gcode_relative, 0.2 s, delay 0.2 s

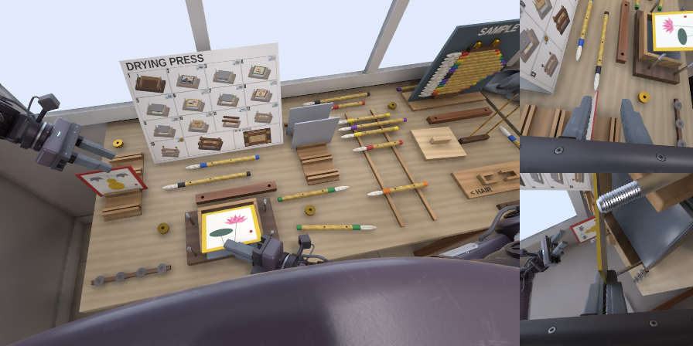R 280 21 885, 57 78 -24, -39 0 -92, 2. L 525 279 948, -12 -67 -74, -98 -3 19, 35. Base. Head -12 59. Camera 121 -13 1456, 50 -10 -86, -20 -98 0

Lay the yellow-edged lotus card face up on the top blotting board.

T1 G91 G1 X0.0 Y0.0 Z0.0 A0.0 B0.0 C0.0 S0.3
T2 G91 G1 X1.8 Y3.1 Z-0.6 A0.1 B-0.9 C-0.3 S34.5
